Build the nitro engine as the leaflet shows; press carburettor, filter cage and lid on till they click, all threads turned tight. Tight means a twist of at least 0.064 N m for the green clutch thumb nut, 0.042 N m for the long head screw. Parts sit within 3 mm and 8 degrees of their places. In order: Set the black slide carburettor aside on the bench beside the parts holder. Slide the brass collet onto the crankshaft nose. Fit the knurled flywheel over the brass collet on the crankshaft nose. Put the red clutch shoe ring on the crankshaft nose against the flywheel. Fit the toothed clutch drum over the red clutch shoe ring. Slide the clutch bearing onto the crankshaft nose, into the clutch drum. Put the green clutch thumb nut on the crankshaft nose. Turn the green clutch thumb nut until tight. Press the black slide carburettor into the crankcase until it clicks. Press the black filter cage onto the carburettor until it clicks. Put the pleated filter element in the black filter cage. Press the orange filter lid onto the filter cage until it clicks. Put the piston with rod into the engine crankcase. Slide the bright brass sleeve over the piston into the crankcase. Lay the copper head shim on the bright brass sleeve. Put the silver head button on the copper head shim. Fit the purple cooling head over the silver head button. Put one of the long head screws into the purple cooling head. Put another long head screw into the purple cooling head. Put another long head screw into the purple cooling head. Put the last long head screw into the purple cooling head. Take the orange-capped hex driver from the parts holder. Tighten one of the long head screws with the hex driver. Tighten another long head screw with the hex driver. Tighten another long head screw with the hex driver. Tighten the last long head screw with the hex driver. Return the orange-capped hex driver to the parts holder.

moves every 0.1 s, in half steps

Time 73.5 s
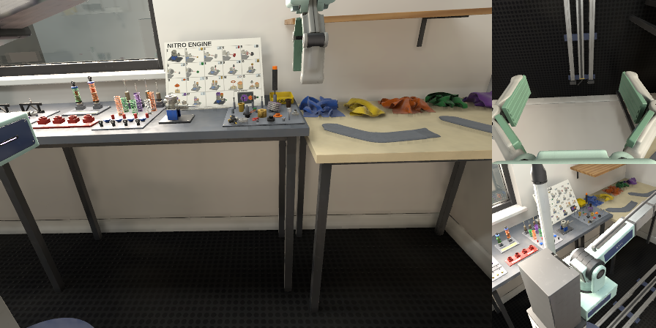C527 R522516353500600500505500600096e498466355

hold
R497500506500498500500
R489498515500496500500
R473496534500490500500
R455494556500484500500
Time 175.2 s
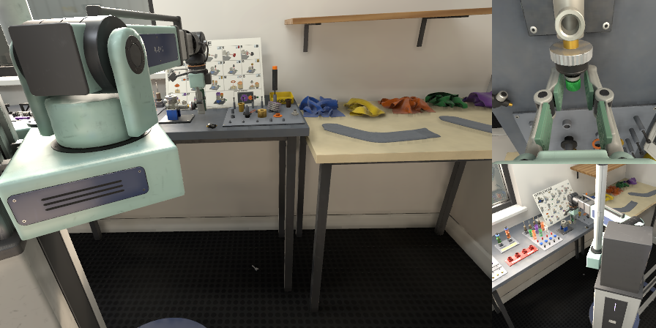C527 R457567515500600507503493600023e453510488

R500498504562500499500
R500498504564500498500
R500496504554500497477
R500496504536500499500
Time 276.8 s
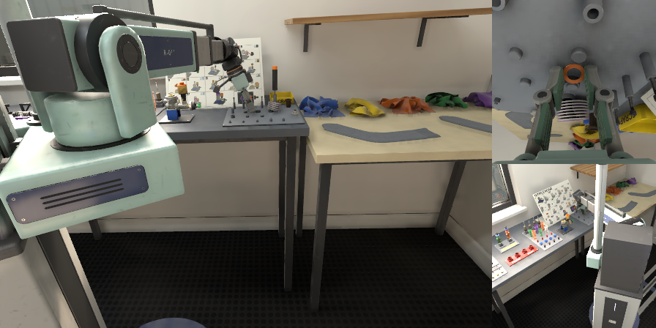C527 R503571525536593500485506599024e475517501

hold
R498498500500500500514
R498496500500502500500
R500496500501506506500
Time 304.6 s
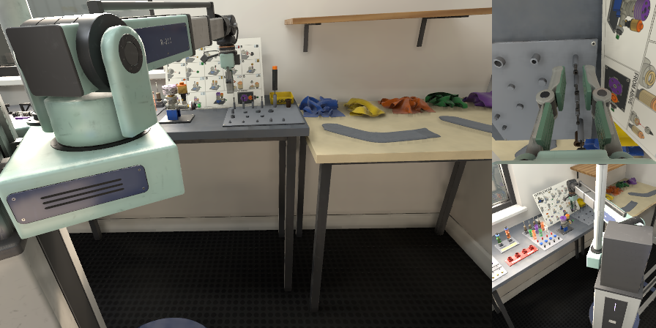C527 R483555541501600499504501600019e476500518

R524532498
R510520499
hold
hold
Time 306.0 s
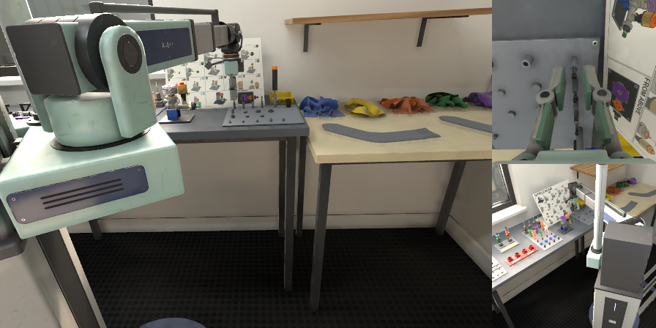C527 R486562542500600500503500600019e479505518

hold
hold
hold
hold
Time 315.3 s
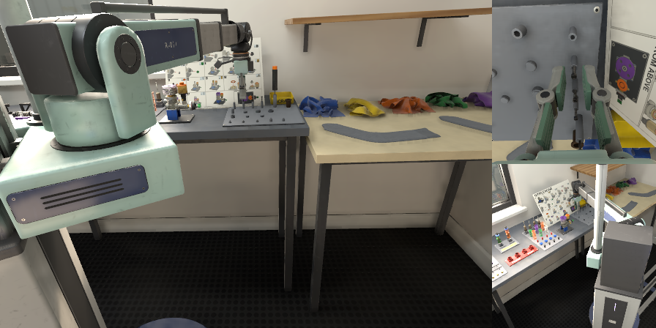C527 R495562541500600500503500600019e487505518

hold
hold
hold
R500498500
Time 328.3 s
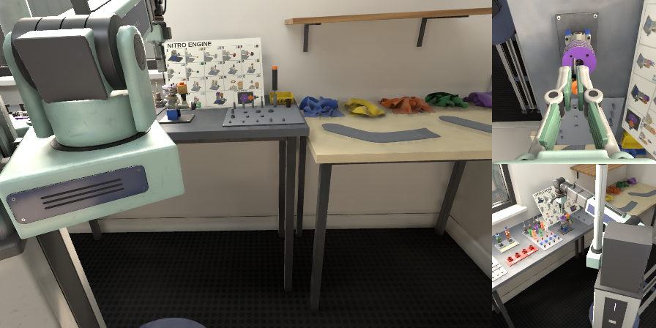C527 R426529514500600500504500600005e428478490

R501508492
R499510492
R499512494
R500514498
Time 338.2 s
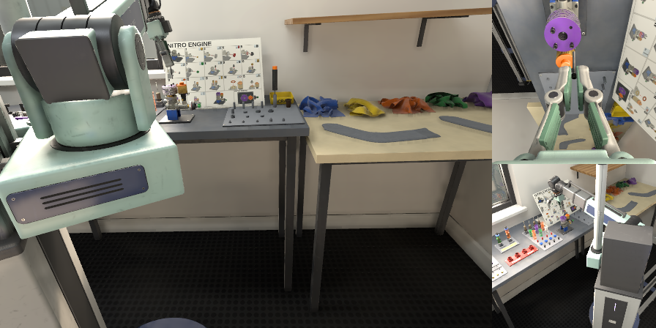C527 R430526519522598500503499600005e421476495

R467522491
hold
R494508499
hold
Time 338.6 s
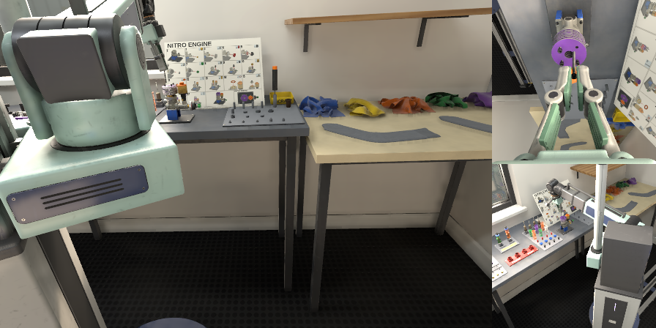C527 R426529518521598500503500600005e417479494

hold
hold
hold
R500502502498500500500
R501504506
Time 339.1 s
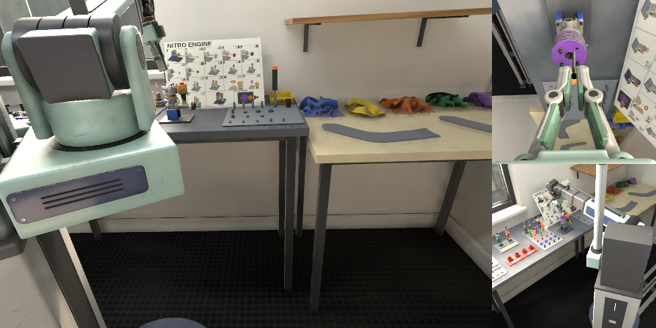C527 R425529518521598500503500600005e417479494

R501508508
R501510508
R500512504
R500514502
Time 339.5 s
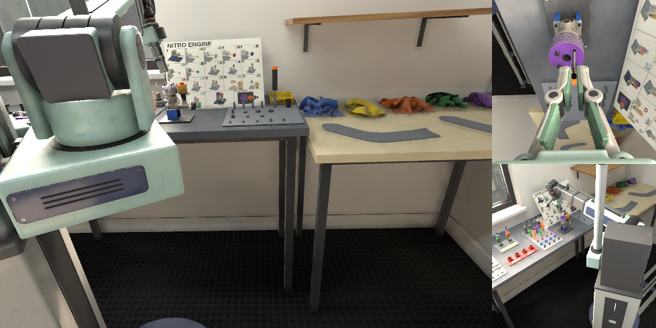C527 R426530519521598499503500600005e417480495

R500514500
R500516500
R500516500
R500516500
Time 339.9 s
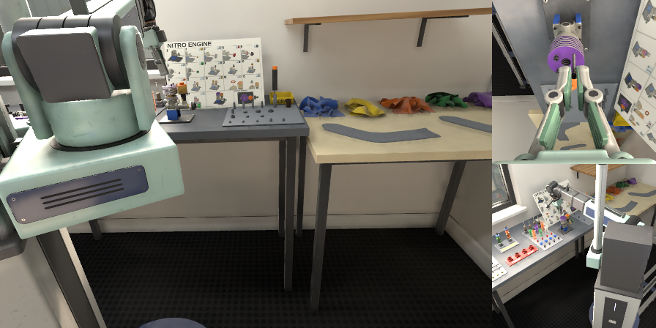C527 R426533519521598499503500600005e417482495

R500516500
R500514500
R500516500
R500516500
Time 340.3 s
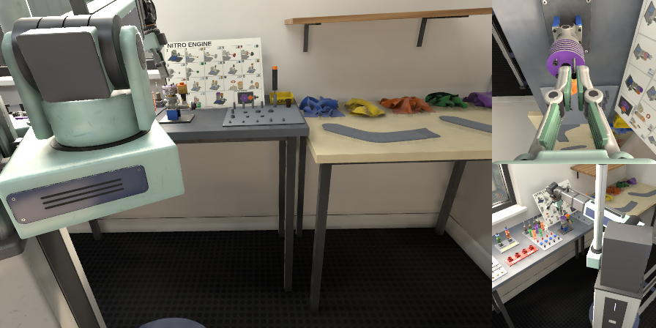C527 R426535519521598499503500600005e417484495

R500516500
R500516500
R500514500
R500514500
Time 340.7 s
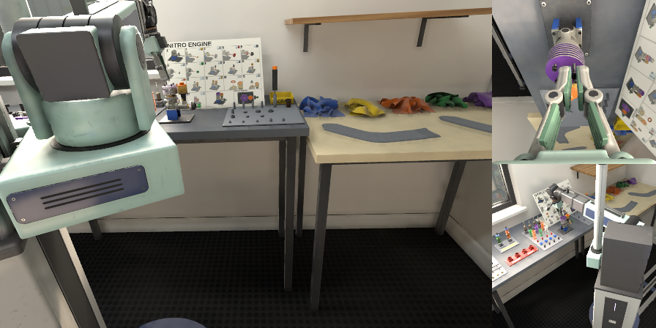C527 R426537519521598499503500600005e417486495

R500514500
R500516500
R500516500
R500516500
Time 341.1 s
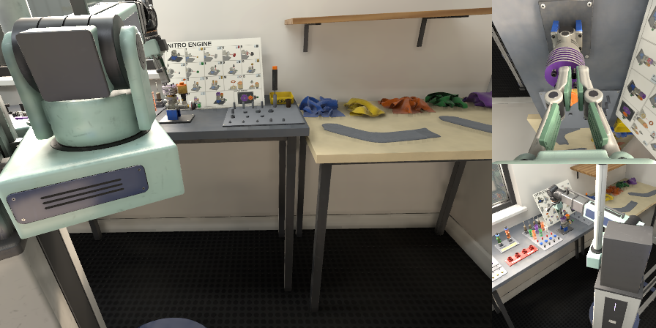C527 R426540519521598499503500600005e417488495

R500514500
hold
R500504500498500500500
R500500500
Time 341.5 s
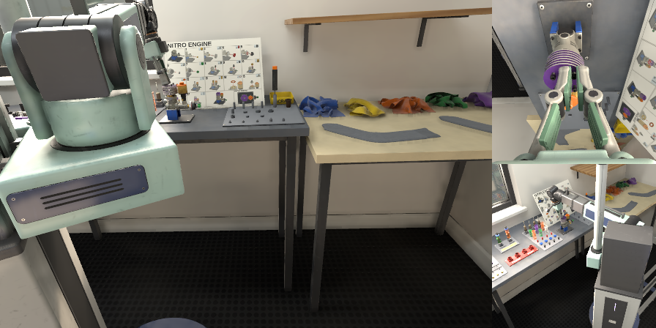C527 R426541519521598499503500600005e417489495

hold
R500500500500500500500
hold
hold
hold
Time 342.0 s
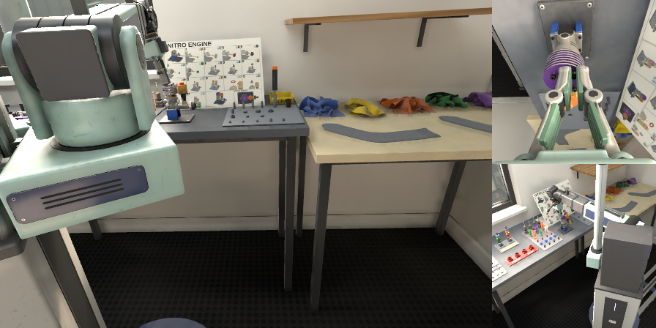C527 R426541519521598499503501600005e417489495

R500500500500500500510
R500500500500500500506
hold
hold
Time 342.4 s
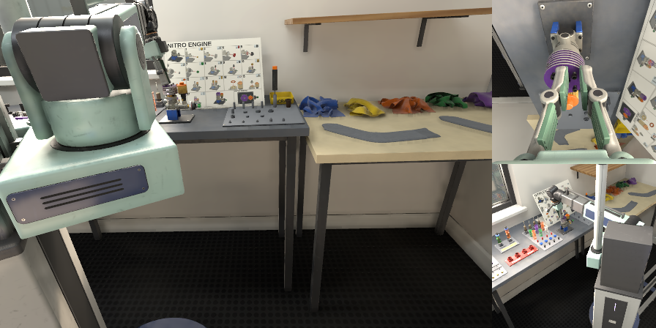C527 R426541519521598499503501600012e417489495

R500498500
R502492500
R510484501500502500500
R529474506500504502500
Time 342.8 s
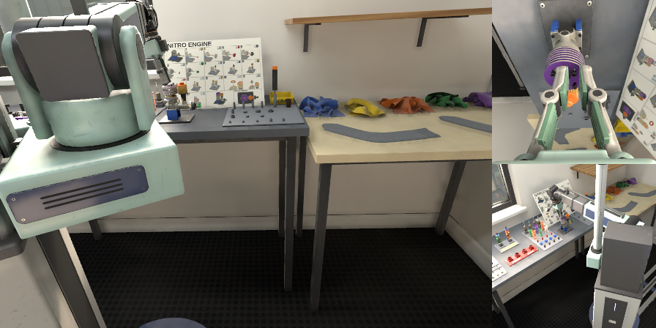C527 R426540519521598499503501600012e418488495

R555470513500506504500
R588472520503510506500
R619474526503512506519
R637478530503514508500
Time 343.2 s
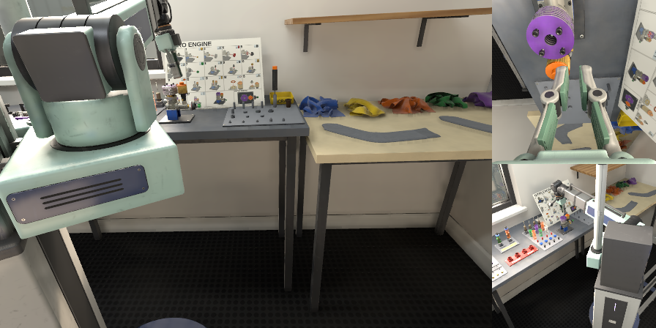C527 R439535522518598499508500600012e428484498

R647480533503516508500
R654482535503516508500
R656484535503518508500
R656484535505518508500
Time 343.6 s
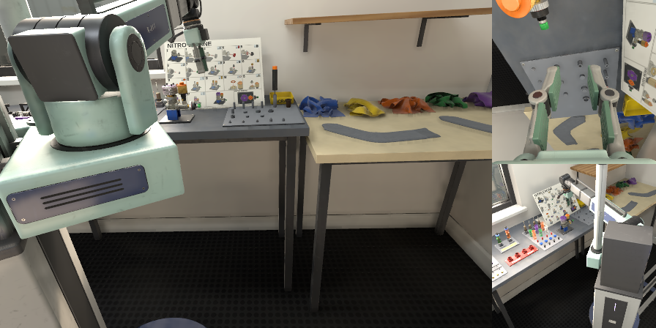C527 R463532527513599498517499599031e449481503

R656482535503518508500
R654482535503516508500
R654482535503516508500
R656482535503516508500
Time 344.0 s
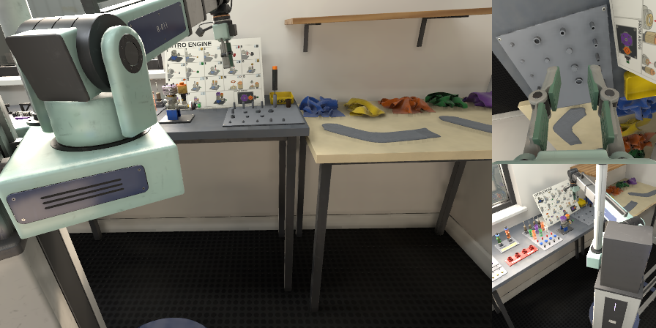C527 R483530532509600499525499597031e472478509

R656482535503518508500
R656482535503518508500
R651484533503518508500
R645488532501516508500
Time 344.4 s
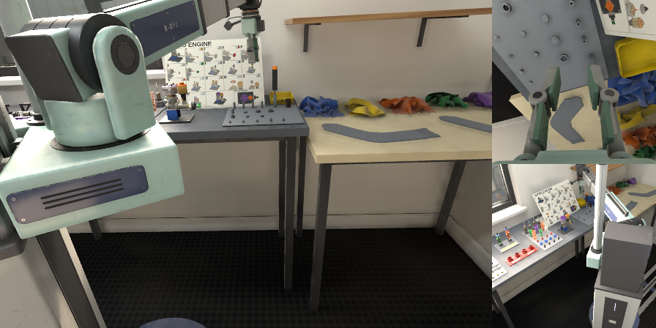C527 R510527538503600500535499594031e496476515

R629498529501514508500
R604510523501510506500
R574520516500508504500
R543524508
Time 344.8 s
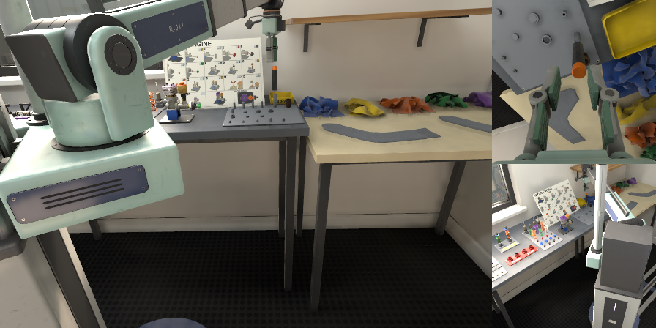C527 R526528541500600500540500592031e514476520

R518522504
hold
hold
hold
hold
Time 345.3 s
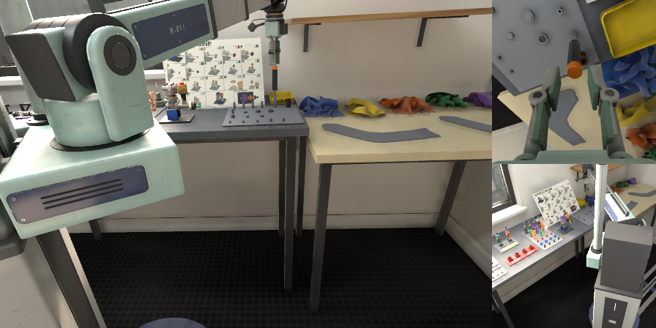C527 R527531542500600500541500591031e516478520

R500512500
R500524500
R500542500
R500556500
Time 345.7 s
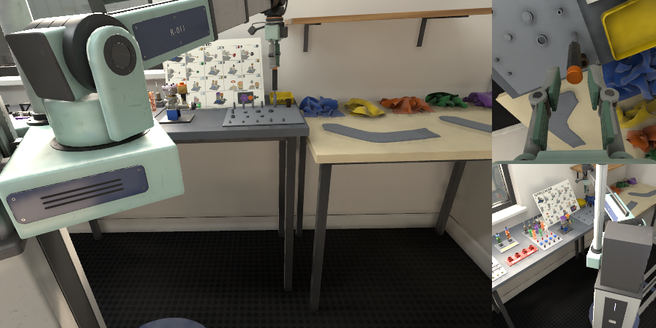C527 R527534542500600500541500591031e516480520

R502566500
R502570500
R502568500500500498500
R500566500
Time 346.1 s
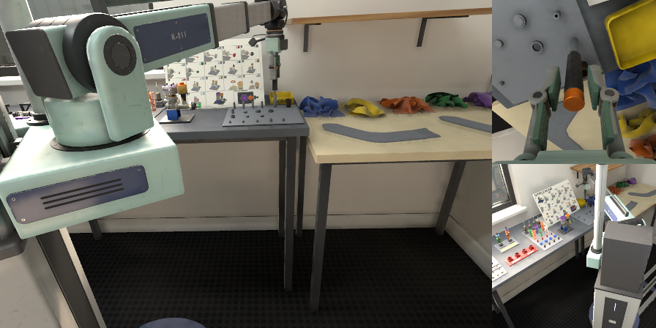C527 R528545542500600500541500591031e516489520

R500554500
R500540500
R500524500
R500512500500500500469
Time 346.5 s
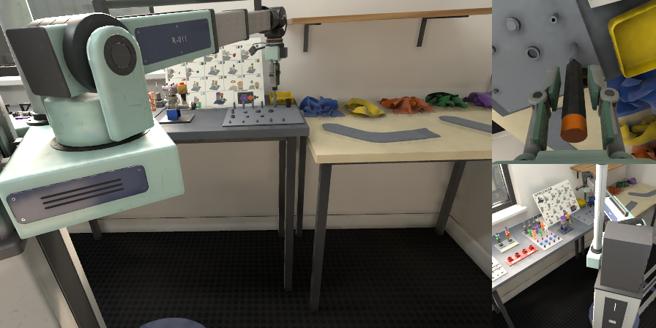C527 R528551542501600500541500591031e516496520

hold
hold
R500500500
hold
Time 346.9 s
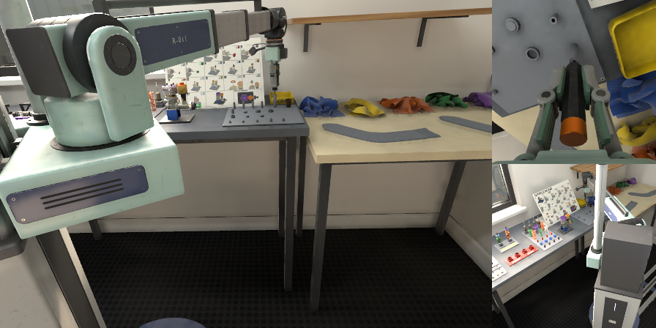C527 R528552542501600499541500591017e516496520

hold
R500498500
R500494500
R500486500
R500470500
R500456500
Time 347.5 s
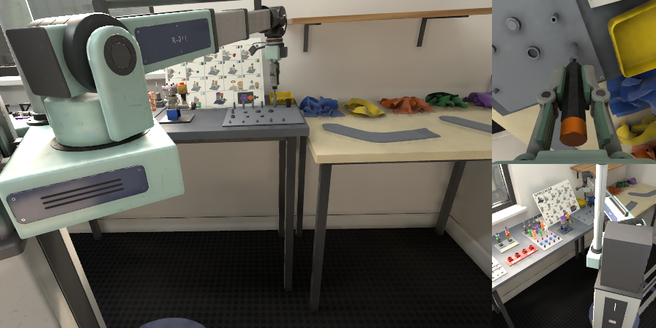C527 R528550542501600500541500591017e516495520

R500442500
R500434500
R500430500
R498428500500496500500
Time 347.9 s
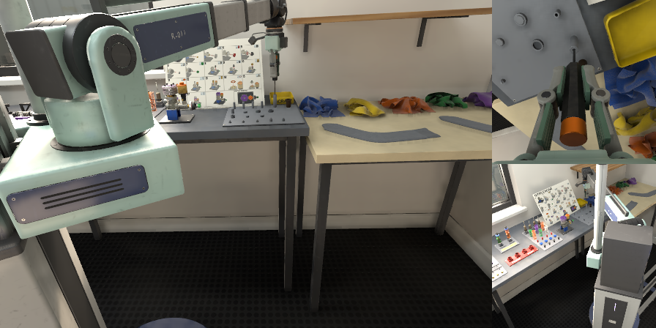C527 R528542542501600500541500591017e516487520

R488434497500484500500
R475442494500464500500
R453454488500432500500
R434464484500404500500
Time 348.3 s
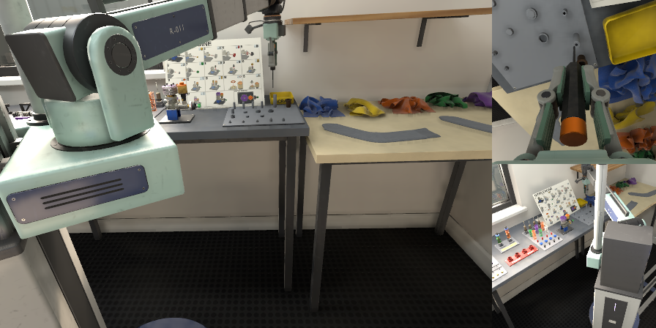C527 R525531541501600500527500596017e513478519

R418472481498378502500
R408478478498364502500
R404480476498356502500
R402480476500352502500
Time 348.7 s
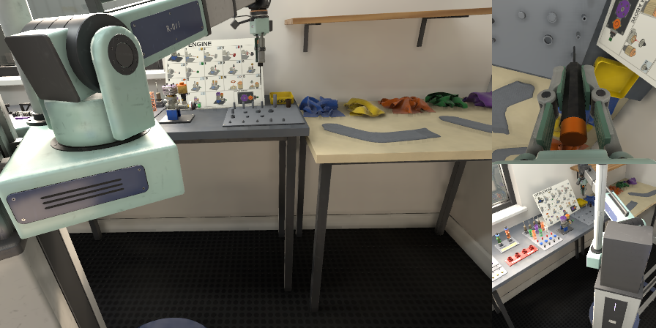C527 R512527538500600500461501592017e501475516

R401478474500350500500
R402478476500348500500
R402478476500348500500
R402478476498348502500
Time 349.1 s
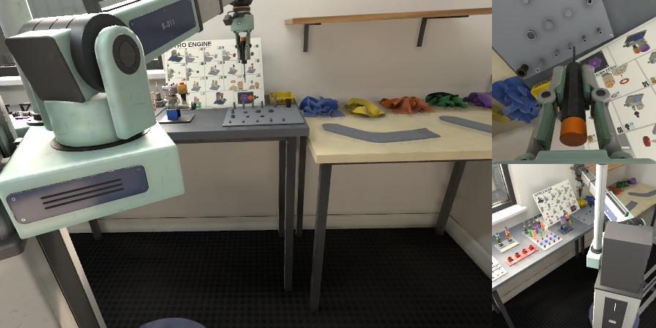C527 R496524534501600500407501536017e488473511

R402478476498350502500
R401478474498350502500
R401478474500350502500
R401478474500348500500
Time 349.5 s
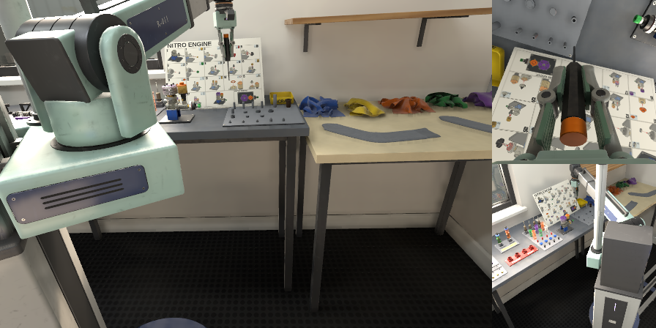C527 R481520531500600500409500459017e475470508

R401478474500348500500
R402478476500348500500
R402478476498348502500
R402478476498348502500
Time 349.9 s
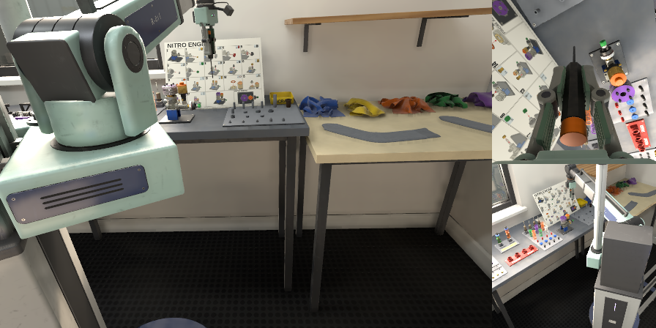C527 R466517527501600500466500406017e461467503

R402480476500350502500
R401482474500350500500
R401486474500350500500
R401492474500352500500
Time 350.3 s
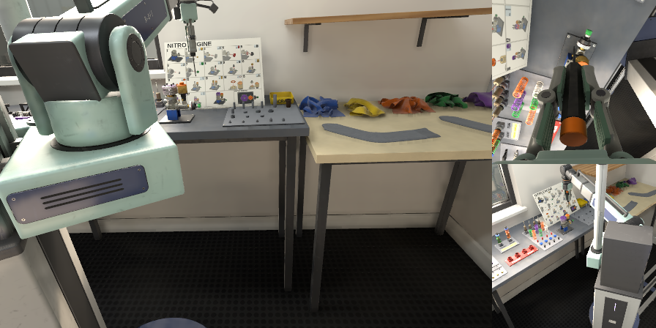C527 R451514523501600500544500410017e448465500

R404496476500356502500
R412502478500366502500
R426510482498388502500
R445516487500414500500
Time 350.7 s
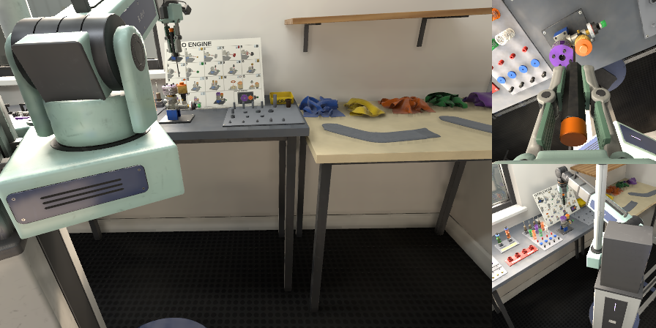C527 R437514520500600500592500462017e437465496

R465520491500446500500
R482518496
R492514499500488500500
hold
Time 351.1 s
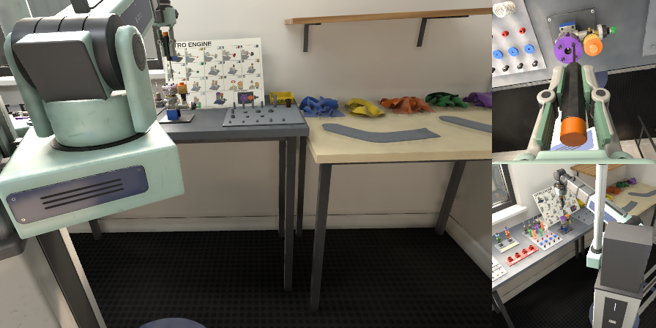C527 R432517519500600500599500484017e433468495

hold
hold
hold
R500504500500506502500
R500506500500512502500
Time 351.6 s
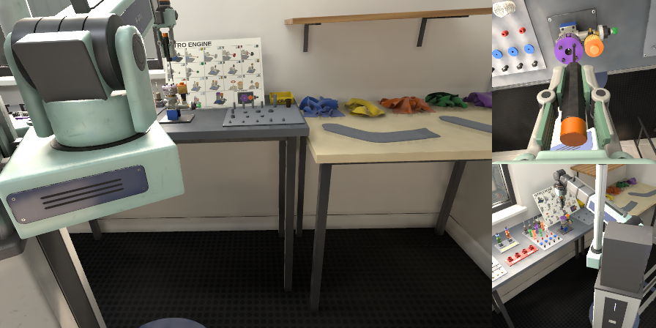C527 R432517519500600500599500485017e433468495

R500510500
R500512500500516500500
R500510500500554500500
R500506500500600500500
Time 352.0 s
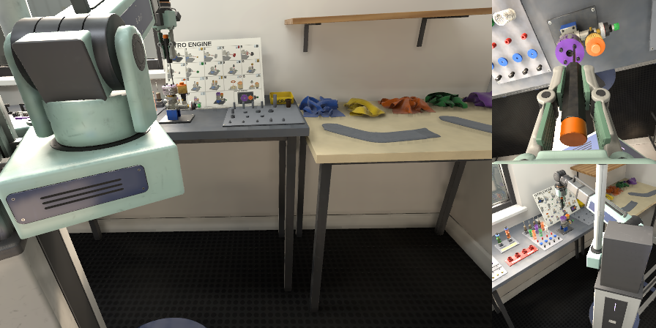C527 R432519519500600500597500474017e433469495

R500506502500638500500
R500506502498658500500
R500506500500668500500
R500506500500670500500
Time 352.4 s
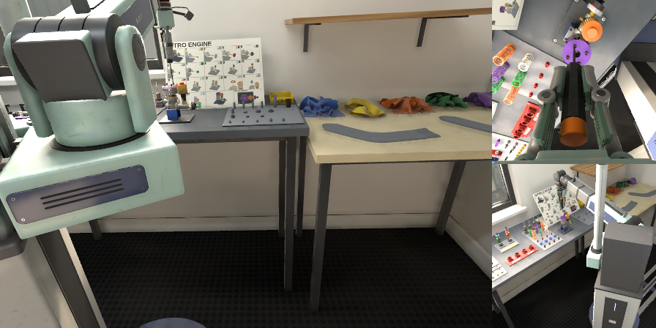C527 R432519519500600500543500410017e433469495

R500506498500672500500
R500506500500666500500
R500506500498638500500
R500506500498606500500
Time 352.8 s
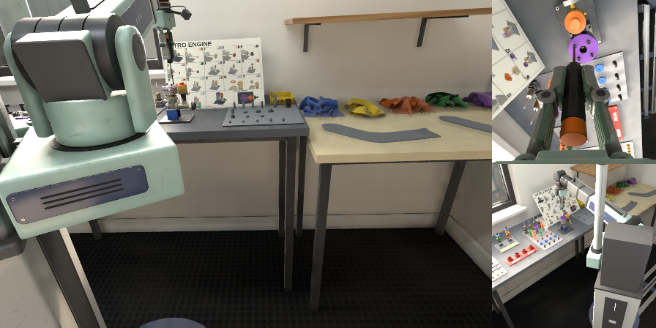C527 R432519519500600501463501407017e433469495

R500506500498578502500
R500506500500566502500
R502506500500560500500
R502502500500564500500
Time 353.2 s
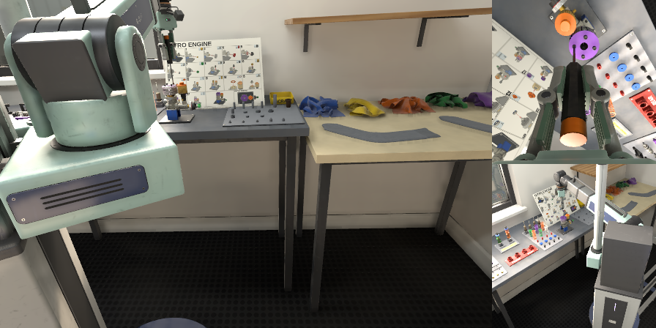C527 R432519519500600500432500426017e433470495

R500502502500590500500
R500502502500622500500
R500500502500648500500
R498500500500662498500
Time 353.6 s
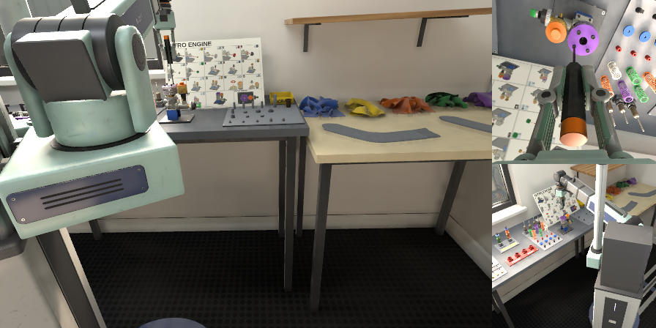C527 R433519519500600500402500480017e433470495

R500500500500668500500
R500500500500670500500
R500500500502670500500
R500502500500670500500
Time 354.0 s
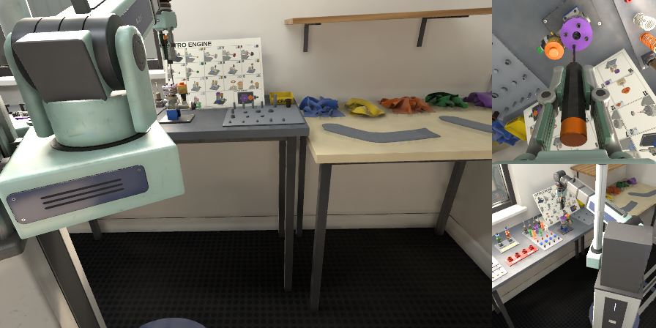C527 R433519519500600500423500564017e433470495

R500500500500670500500
R500500500500670500500
R500500500500670500500
R500500500502670500500
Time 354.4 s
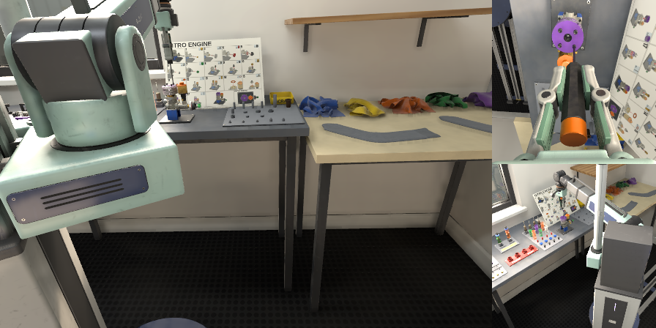C527 R433519519500600499501501600017e433470495

R500500500502670500500
R500500500502670500500
R500500500502670500500
R500500502500660500500
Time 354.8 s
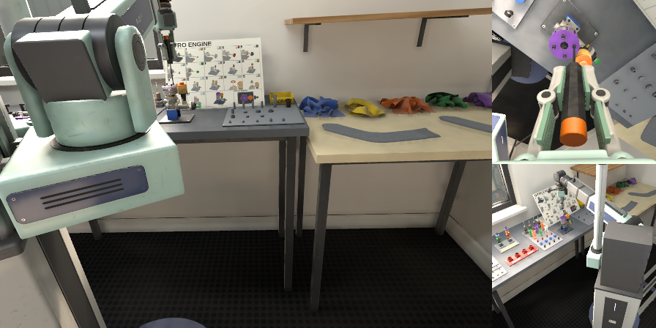C527 R433519519500600500579500561017e433470495

R500496502
R500490502500542500500
R500488500502462500500
R500490500502404500500
